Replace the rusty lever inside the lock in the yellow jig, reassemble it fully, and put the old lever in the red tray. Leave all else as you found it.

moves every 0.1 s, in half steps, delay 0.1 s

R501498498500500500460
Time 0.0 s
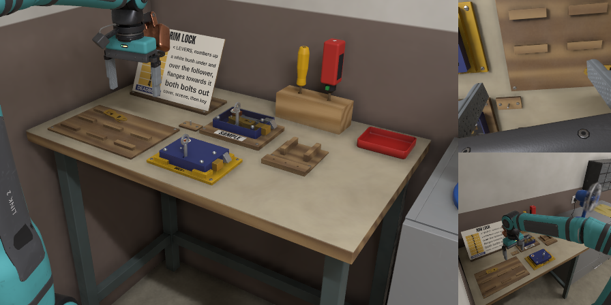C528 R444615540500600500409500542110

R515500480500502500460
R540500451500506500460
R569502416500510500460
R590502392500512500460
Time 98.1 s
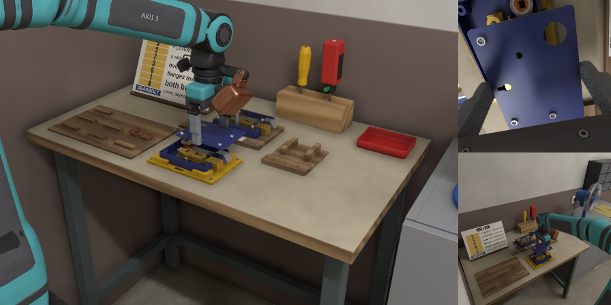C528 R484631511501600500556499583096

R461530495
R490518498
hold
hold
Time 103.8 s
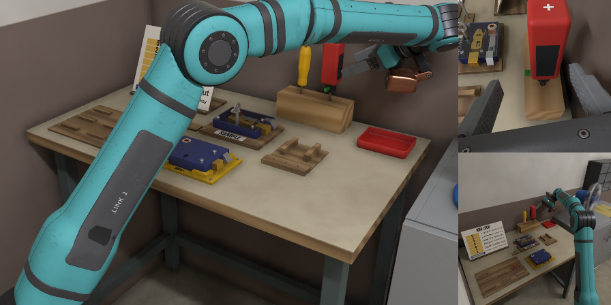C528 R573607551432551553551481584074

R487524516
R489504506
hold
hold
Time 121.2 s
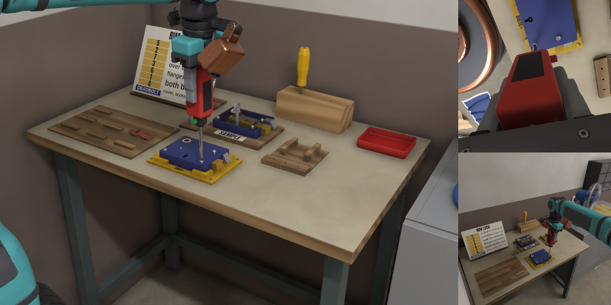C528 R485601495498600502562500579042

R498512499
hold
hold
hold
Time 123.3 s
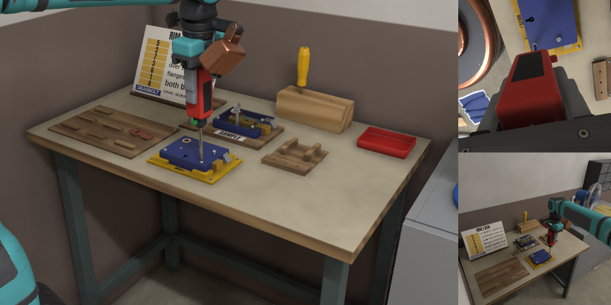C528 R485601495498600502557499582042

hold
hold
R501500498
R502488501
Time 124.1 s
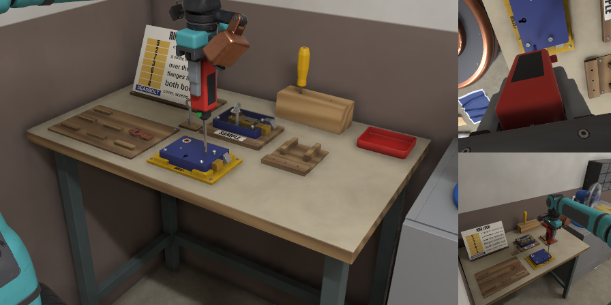C528 R489598501498600502560500580042

R523506533500506500500
hold
R501496503
hold
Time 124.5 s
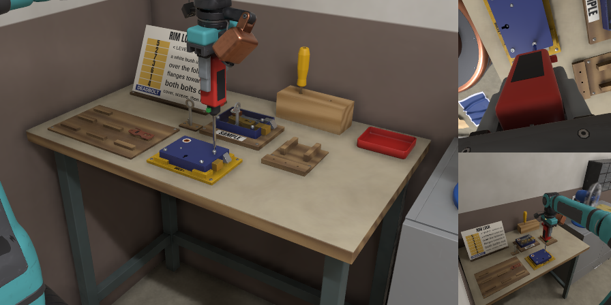C528 R492599505498600502562500578042

hold
hold
hold
R499500497
R499504497
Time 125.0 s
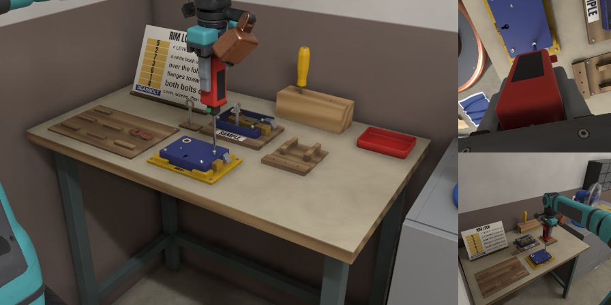C528 R492599505498600502562500578042

R499510497
R498512499
R498514499
R498516499
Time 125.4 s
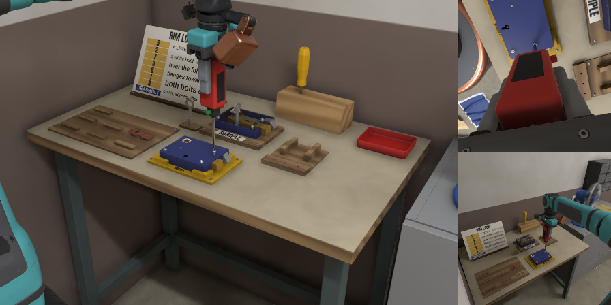C528 R492600505498600502562500578042

R498514499
R500512500
hold
hold
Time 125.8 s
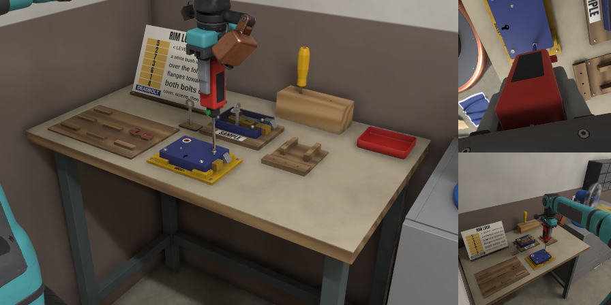C528 R492600505498600501562500578042

hold
R499510497
hold
hold
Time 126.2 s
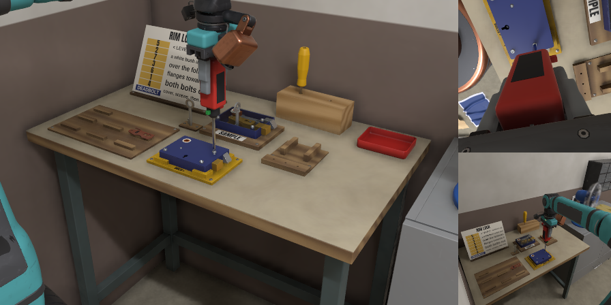C528 R492600505498600502562500578042

R498510499
R500512500
hold
hold
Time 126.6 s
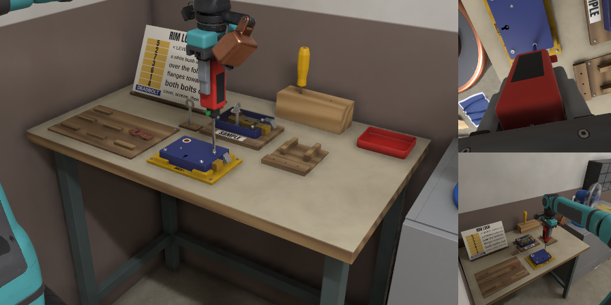C528 R492601505498600501562500578042

hold
R499510497
hold
R499510497
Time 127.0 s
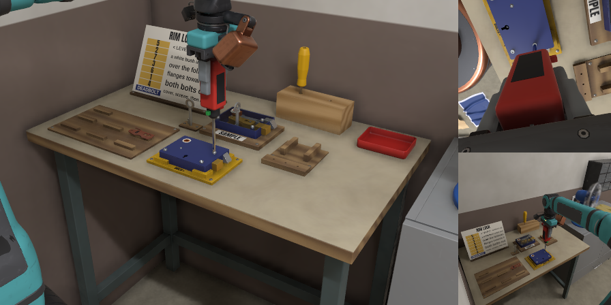C528 R492601505498600502562500578042

hold
R500512500
hold
hold
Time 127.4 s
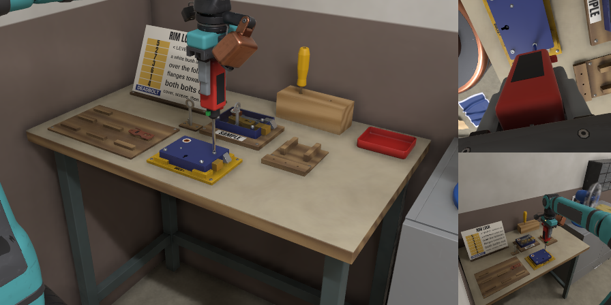C528 R492601505498600502562500578042

hold
hold
hold
hold
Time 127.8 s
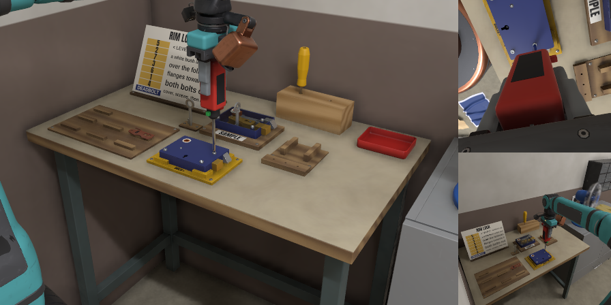C528 R492601505498600502562500578042

hold
R499510497
hold
R499512497
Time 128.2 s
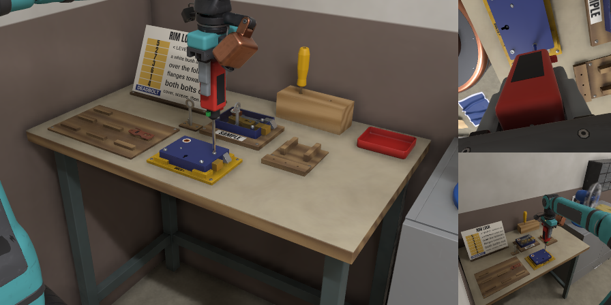C528 R492601505498600502561500579042

hold
hold
R500510500500502500500
R500512500500494500500
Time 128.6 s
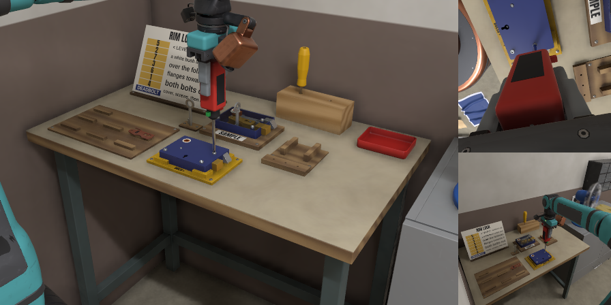C528 R492601505498600502561500579042

R500512500500490500500
hold
hold
hold
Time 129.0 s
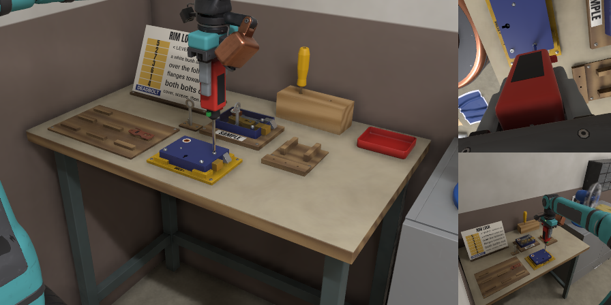C528 R492601505498600501557500582042

R499500497
R501486498
R506460502
R519436512
R549434538
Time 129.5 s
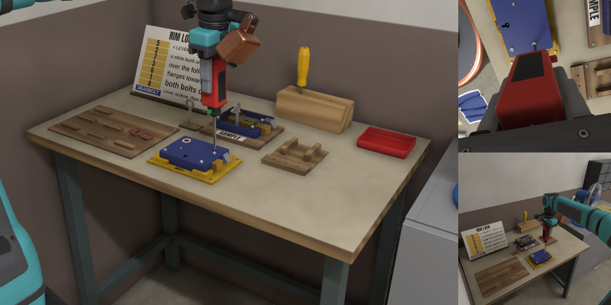C528 R494595507498600502557500582042

R584450563
R611470583500502500500
R622480587
R620484586
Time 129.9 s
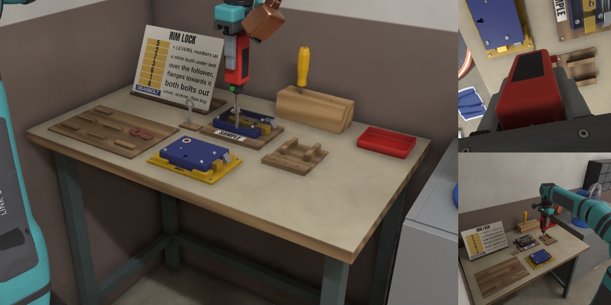C528 R510590519498600501558500582042

R618486586
R618486587501502498500
R619486588
R619486588
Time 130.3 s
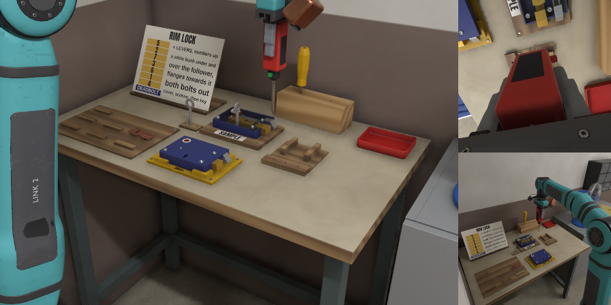C528 R534588536498600501558500581042

R619486588
R618486587
R616486587500502500500
R606494578
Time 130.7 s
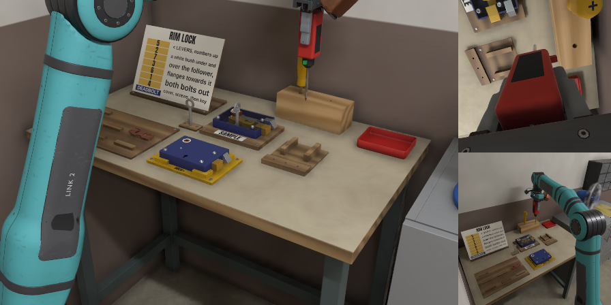C528 R553586550498600501559500581042

R591504568
R556512543503502499500
R525514519
hold
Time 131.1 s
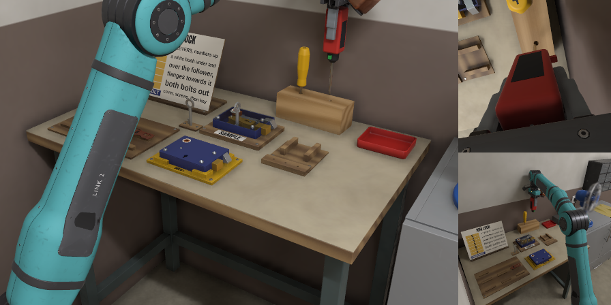C528 R565589560498600502560500580042

hold
hold
hold
hold
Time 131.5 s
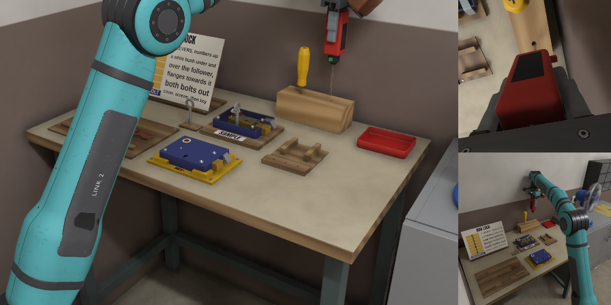C528 R565589559498600502560500580042

R496496498
R496496500
hold
R496494500
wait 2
R497506497
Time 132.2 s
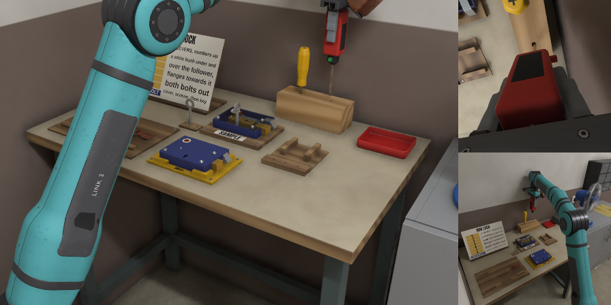C528 R565589560498600502560500580042

R498520495
R498538495
R498552495
R496566498
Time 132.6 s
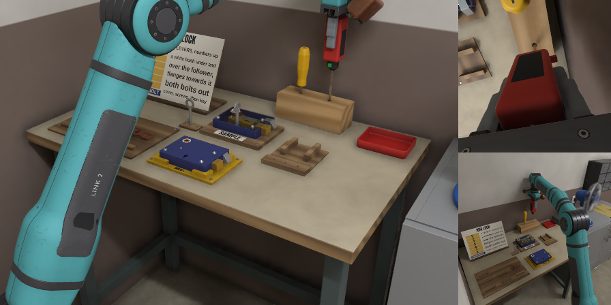C528 R565597559498600502560500580042

R496574498
R496560498
R498538499
R498512499500498500500
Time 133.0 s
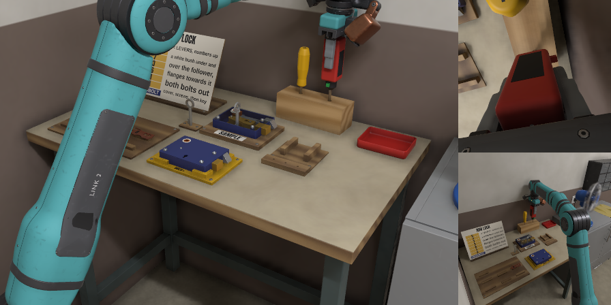C528 R565607559498600502560500580042

R496500498
hold
hold
hold
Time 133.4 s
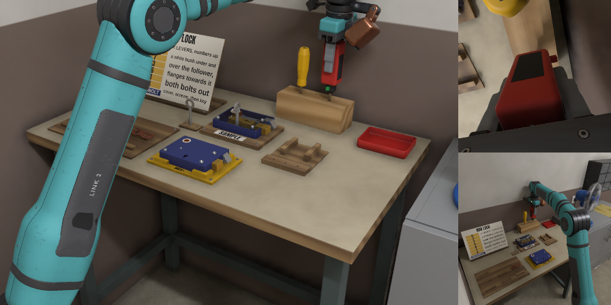C528 R565608559498600502559499581042

R498496499498500499520
hold
hold
hold
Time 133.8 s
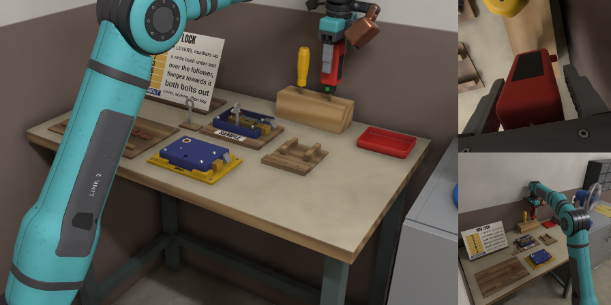C528 R565608559498600501559500581062

R498492499
R496458498
R494418498
R486380498
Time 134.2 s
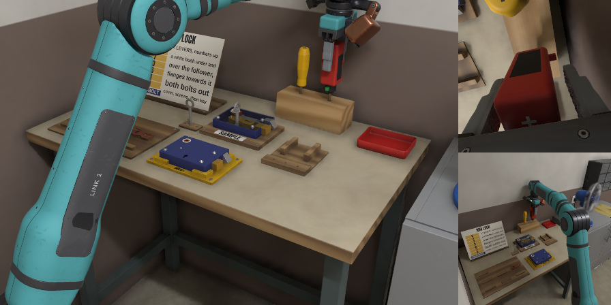C528 R565602559498600501559500581062

R468374498500500500462
R427418498
R382476497
R348520496500498500500
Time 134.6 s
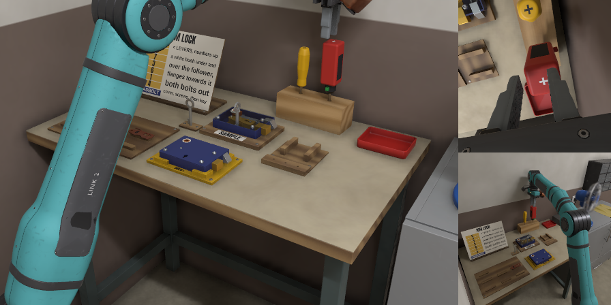C528 R555587559498600501559500581024

R340536495
R342542495500498500500
R346546495498498499500
R346552495
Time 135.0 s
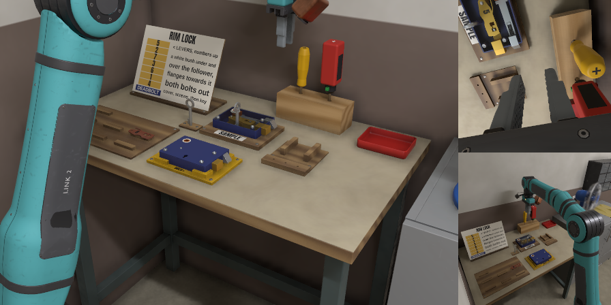C528 R524596558499600501558500581024

R348556496
R351564495500498500500
R353568495500496500500
R355572494
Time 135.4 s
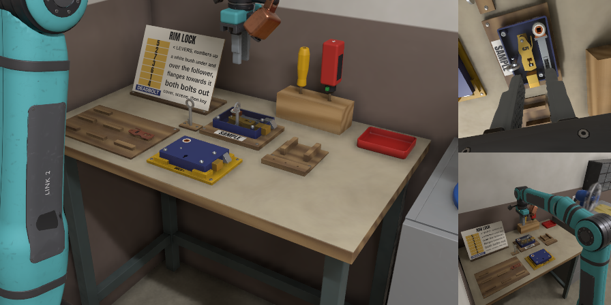C528 R501606557500600500557500582024

R359574496500498500500
R376580496500498500500
R398582497
R436566497
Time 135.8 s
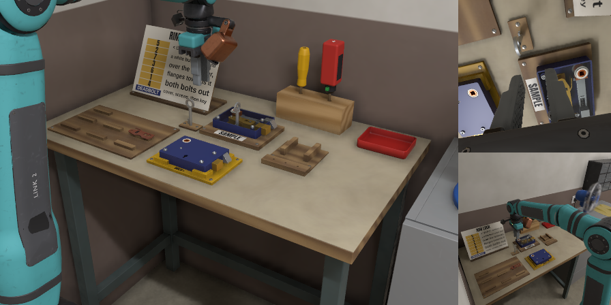C528 R479620557501600500556500583024

R468544498
R492520499
hold
hold
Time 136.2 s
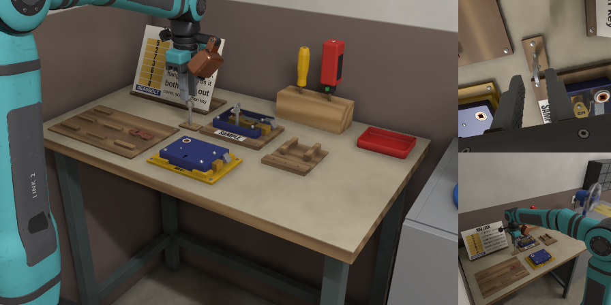C528 R475626557500600500556500583024

hold
hold
hold
R501498498
R503498499
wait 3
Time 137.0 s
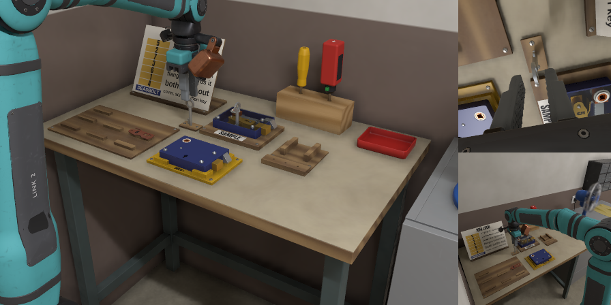C528 R475626557500600500556500583024

R499512497
R499528497
R499536497
R498528499
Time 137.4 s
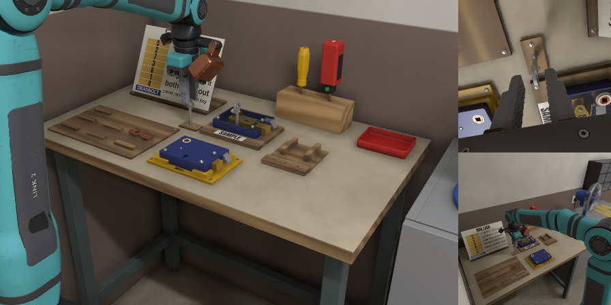C528 R475630557500600500556500583024

R499516497
hold
hold
hold
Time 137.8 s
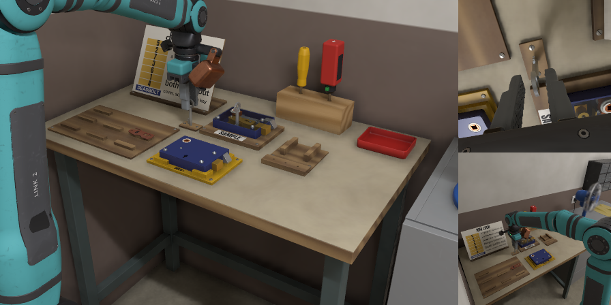C528 R475633556500600500556500583024

R498498499500500500476
hold
hold
hold
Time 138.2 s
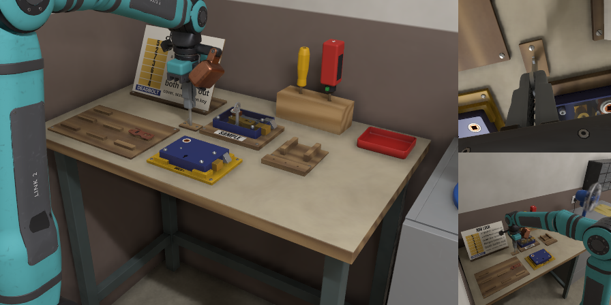C528 R475633557500600500556500583004

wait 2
R499476497
R500452496500498500500
R499420482500488500500
R499408461500470500500
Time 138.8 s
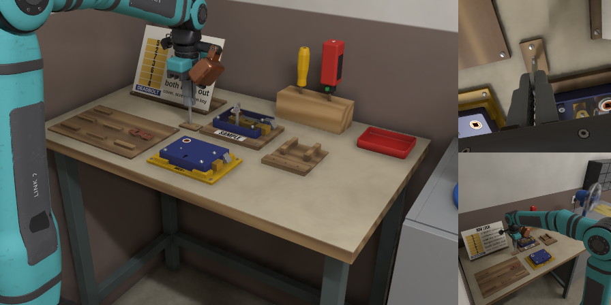C528 R475628556500600500555500583004

R500430422500436500500
R501464388500406500500
R502494364500386500500
R502504358500380500500
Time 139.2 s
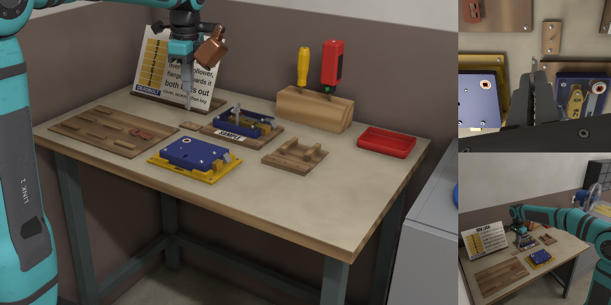C528 R475618539500600500509500600004

R502504358499380497500
R501504362499382497500
R500510368499388497500
R501522377498396499500
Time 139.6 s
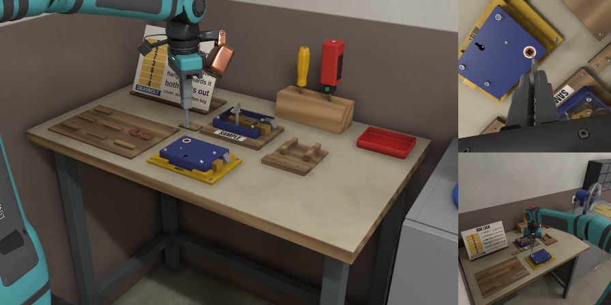C528 R476619518500600501448500586004

R501530408498422499500
R500530448498456499500
R499522482
hold
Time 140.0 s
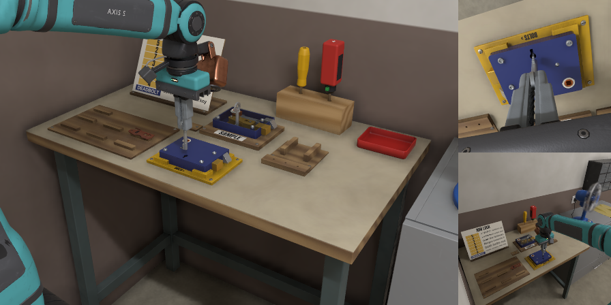C528 R476624503500600500417500556004

hold
hold
hold
R498502499
R498506499
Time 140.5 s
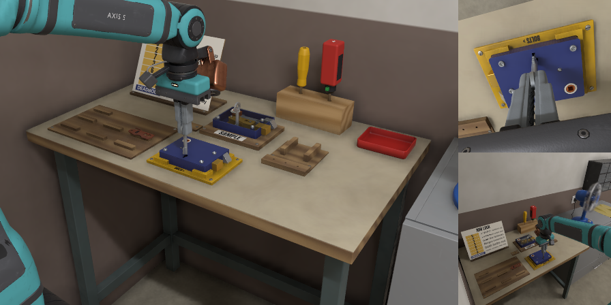C528 R476625504500600500417500556004

R498508499
R499506497
R499504497
R499502497
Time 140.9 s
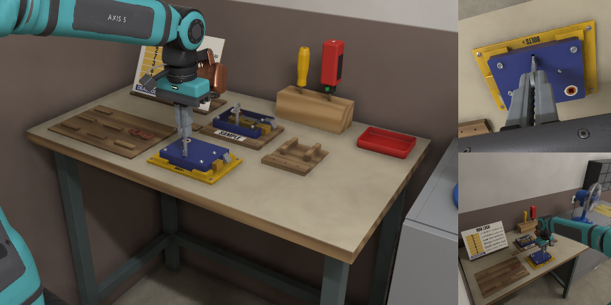C528 R476626503500600500417500556004

R498502499
R498502499
R498502499
R501504498
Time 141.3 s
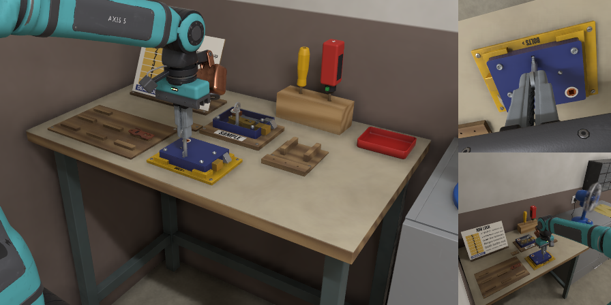C528 R476627504500600500417500556004

R501506498
R501508498
R499510497
R498510499
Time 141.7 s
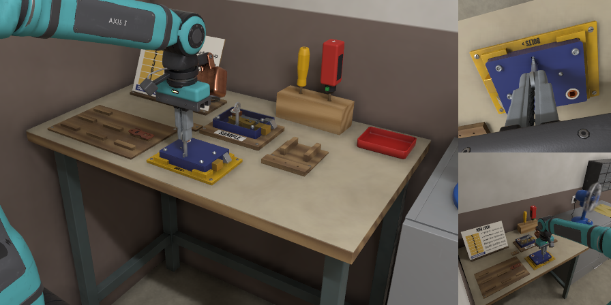C528 R476629504500600500417500556004

R498512499
R498512499
hold
R499502497
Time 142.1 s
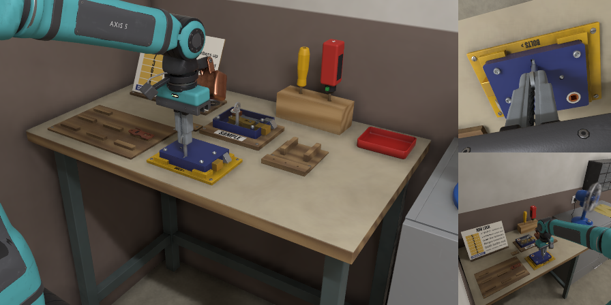C528 R476631504500600500417500556004

hold
hold
R499498497500498500518
hold
hold
